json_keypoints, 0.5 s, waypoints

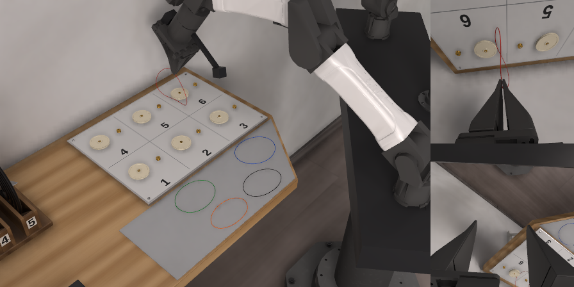R 249 -88 968, -1 -3 -100, 6 100 -3, 75. L 565 -2 902, 47 -26 -84, 57 82 6, 2. Camera 354 1035 1622, 8 -74 -67, -99 -11 0
{"right": {"points": [249.7, -84.1, 1088.0, 245.9, -135.3, 969.6, 251.4, -40.5, 966.6]}, "left": {"points": [508.0, 29.8, 1002.4, 571.2, 7.3, 902.3, 558.7, -10.7, 900.9]}}

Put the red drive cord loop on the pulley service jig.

{"right": {"points": [249.8, -83.9, 1088.0, 246.0, -135.1, 969.6, 251.5, -40.3, 966.5]}, "left": {"points": [481.1, -14.8, 969.0, 540.4, -40.5, 867.3, 527.5, -58.1, 866.6]}}
